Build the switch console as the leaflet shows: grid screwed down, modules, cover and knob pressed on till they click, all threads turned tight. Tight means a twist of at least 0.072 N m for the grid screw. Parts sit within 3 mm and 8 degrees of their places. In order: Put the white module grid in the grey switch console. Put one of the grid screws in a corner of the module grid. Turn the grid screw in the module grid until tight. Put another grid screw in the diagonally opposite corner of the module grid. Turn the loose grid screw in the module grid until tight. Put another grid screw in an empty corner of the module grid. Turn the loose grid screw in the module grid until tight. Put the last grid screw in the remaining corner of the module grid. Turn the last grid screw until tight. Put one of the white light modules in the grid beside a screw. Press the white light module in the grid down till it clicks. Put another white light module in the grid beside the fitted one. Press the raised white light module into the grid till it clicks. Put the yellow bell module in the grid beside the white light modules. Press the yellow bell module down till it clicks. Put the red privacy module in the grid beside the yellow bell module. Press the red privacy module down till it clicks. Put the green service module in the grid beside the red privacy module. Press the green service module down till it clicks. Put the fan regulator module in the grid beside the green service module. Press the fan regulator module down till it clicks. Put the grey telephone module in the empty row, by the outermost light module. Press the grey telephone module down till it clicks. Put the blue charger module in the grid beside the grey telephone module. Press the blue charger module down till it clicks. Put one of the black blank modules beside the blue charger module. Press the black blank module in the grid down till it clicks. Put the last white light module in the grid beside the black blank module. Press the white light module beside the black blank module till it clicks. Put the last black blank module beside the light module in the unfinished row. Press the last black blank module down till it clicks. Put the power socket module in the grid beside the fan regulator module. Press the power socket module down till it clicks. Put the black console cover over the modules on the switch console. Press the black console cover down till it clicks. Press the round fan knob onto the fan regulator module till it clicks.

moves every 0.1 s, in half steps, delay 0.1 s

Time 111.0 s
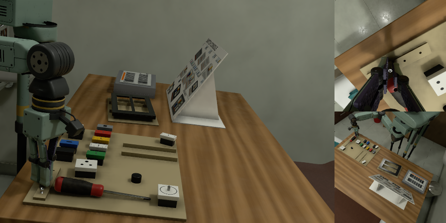C517 R447607449500600500548500588008e368554491

hold
hold
hold
hold
hold
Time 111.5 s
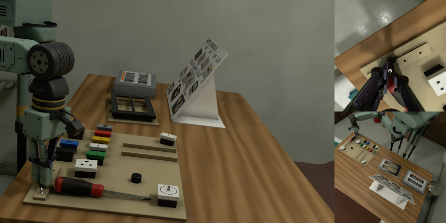C517 R447607449500600500548500588008e368554491

R500480500
R501456502500498500500
R506430513500494500500
R512416530500488500500
R524420564500472500500
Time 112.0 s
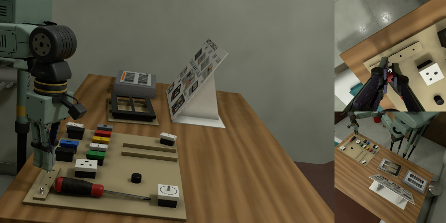C517 R448594451500600500544500590008e369548492

R535436596501454502500
R540464617501438502500
R542484623503430501500
R540496630503426501500
R539500631503426501500
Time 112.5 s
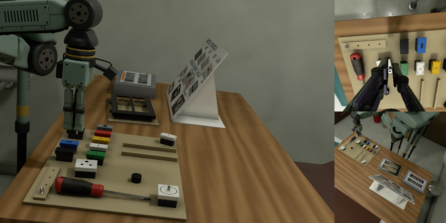C517 R458585480500600499492501600008e371544493

R539502631503426501500
R537502631504426501500
R534502630504426499500
R531502633502424499500
R530502631503426501500
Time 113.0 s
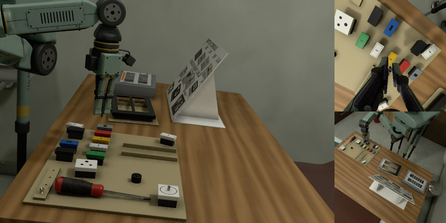C517 R467585514500600499432501573008e384545488

R529502634503426501500
R526500631502428499500
R523500634502426499500
R522500632503426501500
R521502635503424501500
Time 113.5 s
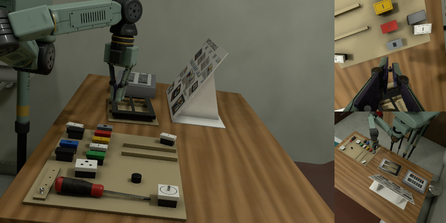C517 R474585549500600499401500515008e412543488

R517502634503426501500
R515502636502426499500
R515500636502426499500
R511500631502428499500
R510500634503426501500
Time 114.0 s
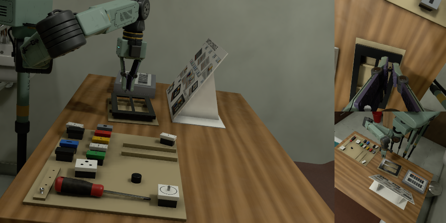C517 R478585584500600499414499450008e447539501

R508502633502428499500
R506502633502428499500
R504500634502428499500
R501500633502428499500
R500500635502426499500
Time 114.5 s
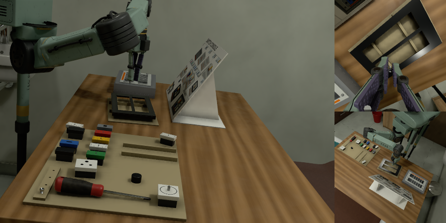C517 R479585619500600499463499407008e475538530

R496500637502426499500e560504632
R496500637502426499500e547506632
R494500635504428499500
R492502636502426499500
R489502635502426499500
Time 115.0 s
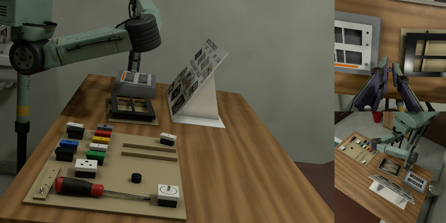C517 R477585658500600499535499406008e487540567

R489500633502426499500
R486500632502428499500
R485502634502428499500
R483504635504428499500
R483506629504432499500
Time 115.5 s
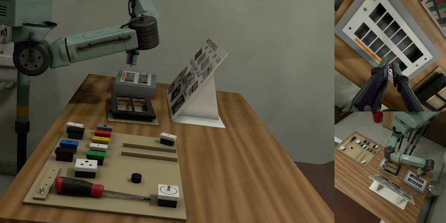C517 R473585689499600499581500442008e484544602

R480512621503442497500
R481522606501460497500
R488530580501476497500
R494536555504488499500
R498536530
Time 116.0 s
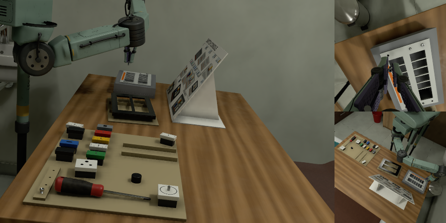C517 R468590713500600499596500473008e472548626

R502530512502500499500
R503516503
R502506499
hold
hold
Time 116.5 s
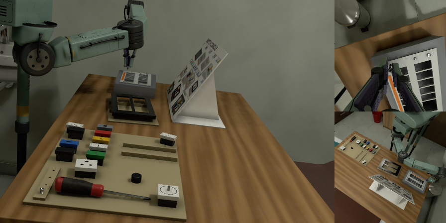C517 R469594715500600500596500473008e473550626

R500508500
R500514500
R502514499
R502510499
R500510500
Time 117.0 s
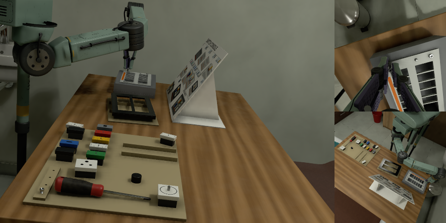C517 R469597715500600500596500473008e473552626

R500510500
R500510500
R500510500
R500508500
hold
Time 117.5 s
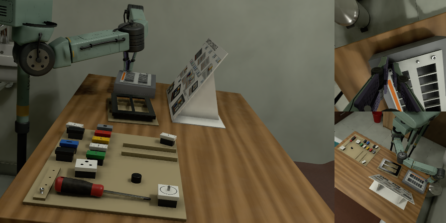C517 R469599715500600500596500472008e473553626

hold
R502502499500544500500
R504502499500588500500
R505500496500606500500
R502500495500610500500
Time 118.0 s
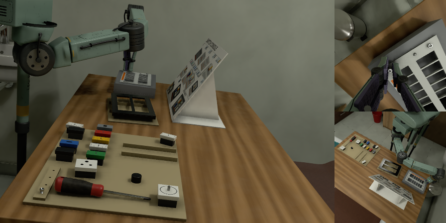C517 R469599715500600500572500430008e474552625

R502500495500612500500
R501502496501608502500
R500502494501608502500
R498502494500606500500
R498502494500606500500
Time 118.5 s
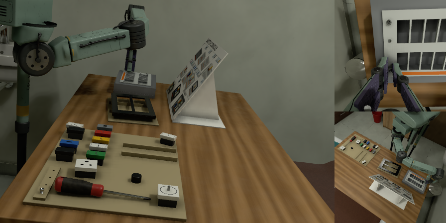C517 R470599713500600500481500402008e474549623

R497502497500610500500
R495502498501610502500
R495502498501608502500
R496502499500608500500
R494502500500610500500
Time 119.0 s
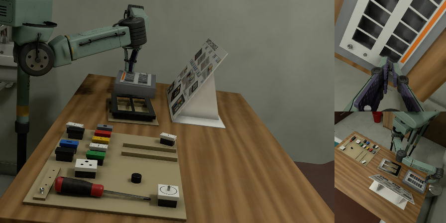C517 R469599712500600500407500463008e474546622

R494502502502608499500
R494502502502608499500
R495502504500606500500
R496502506501610502500
R496502506502610499500
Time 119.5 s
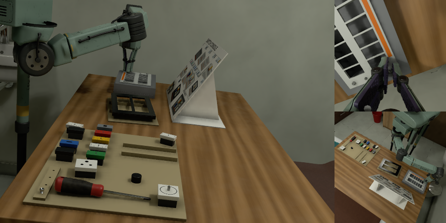C517 R467599712500600500418500557008e473543622

R498502507502608499500
R498502507502610499500
R500502506502608499500
R501502508500610500500
R503502508500608500500e496502506
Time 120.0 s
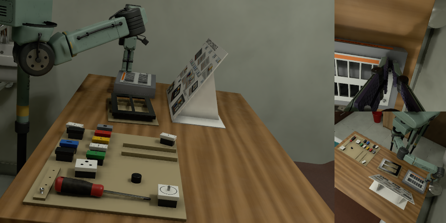C517 R466599713500600500501500600008e471539623

R503502508502612499500e499504504
R504502505502608499500
R506502504502608499500
R506502504500600500500
R505502502500566500500
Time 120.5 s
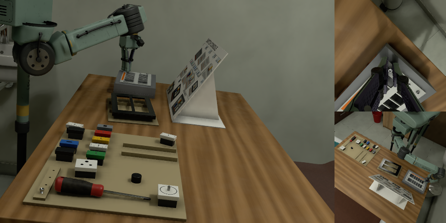C517 R467599715500600500584500555008e469538625

hold
hold
hold
R502502499500500500510
R502502499500500500507
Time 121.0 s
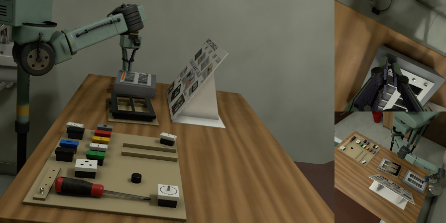C517 R467599715500600500589500545008e469538625

hold
hold
R497498499500474500500
R497498497500428500500
R497500497500396500500
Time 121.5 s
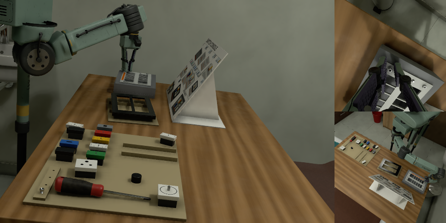C517 R467599715500600500577500564015e470539624

R497500497500384500500
R496500495500384500500
R498500494500382500500
R500500494500384500500
R502502493500384500500
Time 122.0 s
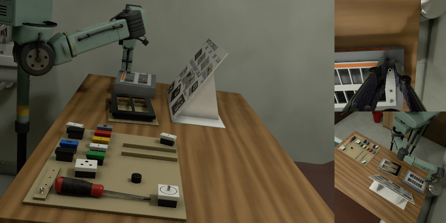C517 R467599713500600500482500598015e472543623

R502500493500382500500
R502500495500380500500
R503500497500384500500
R506500498499382498500
R506500498499384498500
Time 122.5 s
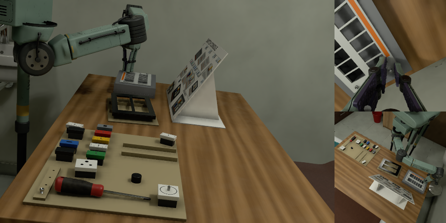C517 R468599712500600500405500531015e474546622

R506500500500386500500
R507500502500382500500
R507500502500384500500
R505500502500384500500
R504502505500384500500
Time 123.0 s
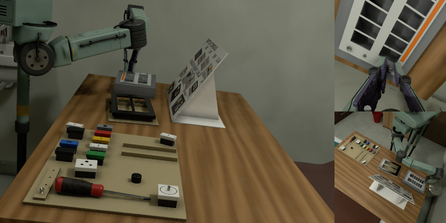C517 R469599712500600500426500433015e475550622

R504500505499384498500
R502500506499382498500
R500500506499382498500
R500502506500382500500
R498500507500384500500
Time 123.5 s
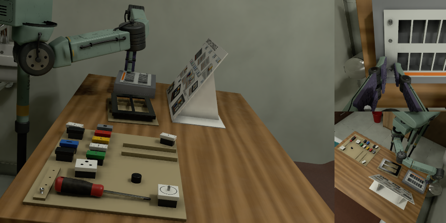C517 R470599714500600500523500403015e474552624

R498500505500384500500
R496500506499382498500
R495500504499384498500
R495500504499406498485
R498500501500452500500
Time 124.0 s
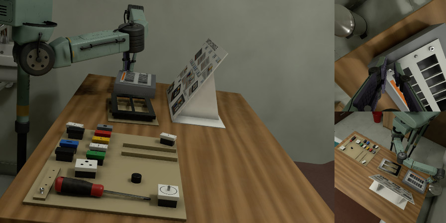C517 R469599715500600500594500466015e474553626

hold
R500500500
hold
hold
hold
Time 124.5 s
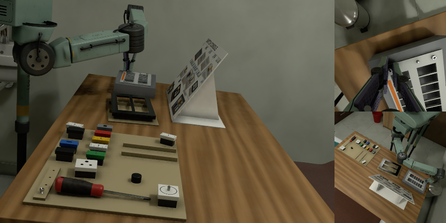C517 R469599715500600500596500471008e474553626

hold
hold
hold
R502500499500544500500
R503500497500588500500
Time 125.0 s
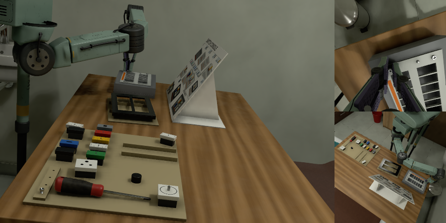C517 R469599715500600500592500460008e474553626

R505500496500608500500
R502500495500608500500
R502500495500612500500
R502500495500612500500
R500500494500608500500
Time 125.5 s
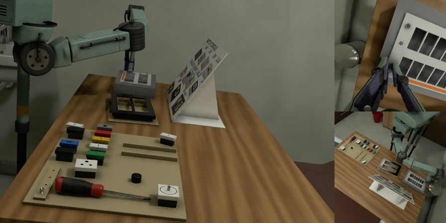C517 R470599714500600500517500401008e474551624

R498500494501610502500
R498500494501610502500
R496500495500610500500
R495500498500610500500
R495500498502610499500
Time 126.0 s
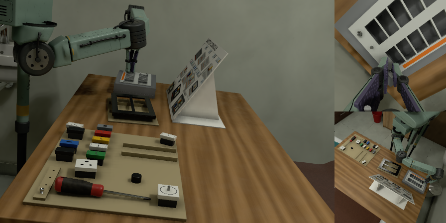C517 R469599712500600500427500432008e475549623

R494500500502610499500
R494500500500612500500e498496501
R494500502500610500500
R494500502502610499500
R495500504502610499500
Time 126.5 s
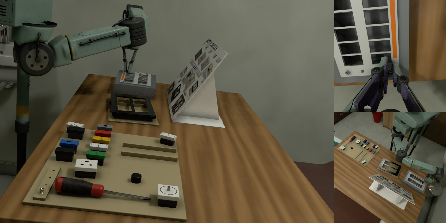C517 R468599712500600500403500525008e474547622

R496500506502610499500
R496500506502612499500
R498500507502612499500
R498500507502608499500
R501500508502608499500
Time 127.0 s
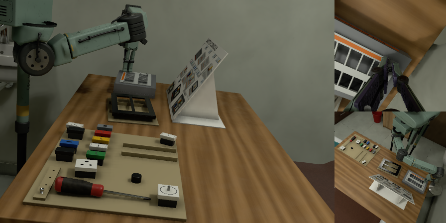C517 R466599713500600500468500595008e473543623

R501500508500612500500
R503500508500610500500
R504500507502612499500
R504500505502602499500
R503500503502566499500
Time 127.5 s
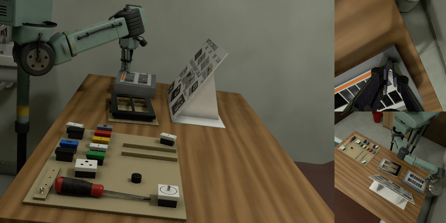C517 R467599714500600500562500579008e470540624

R503500501500526500500
hold
hold
R502500499500500500510
R502500499500500500507
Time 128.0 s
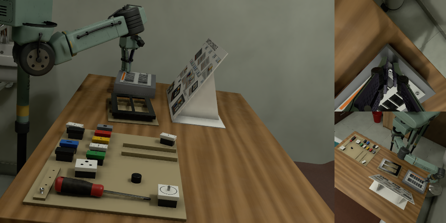C517 R467599715500600500570500571009e470540624

hold
hold
R498500501500492500500
R497500499500456500500
R497500497500414500500
